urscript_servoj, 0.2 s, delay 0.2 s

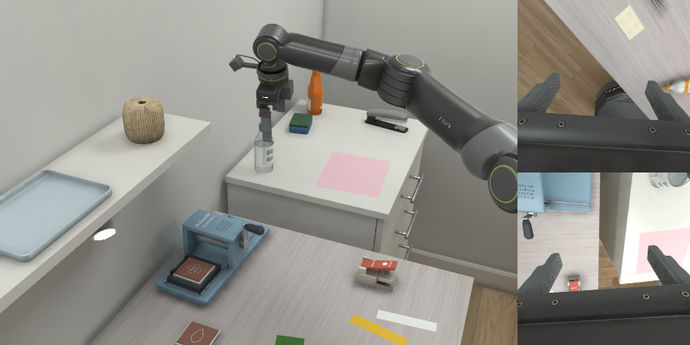R joints 7 98 54 81 -100 1, 309 -797 343, -12 -16 -98, -60 -77 20, 110. L joints 49 11 68 14 -115 8, 641 234 136, 0 0 -100, 0 -100 0, 110. Torso joints 696. Camera 811 398 955, -31 -81 -50, -93 36 0
servoj([0.1164, 1.7131, 0.9403, 1.4127, -1.7456, 0.0190]) # right
rq_move(0) # right
servoj([0.8504, 0.2004, 1.1849, 0.2406, -2.0133, 0.1437]) # left
rq_move(0) # left
set_torso([0.696])

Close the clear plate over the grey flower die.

servoj([0.1473, 1.5826, 1.0929, 1.2163, -1.6704, 0.5592]) # right
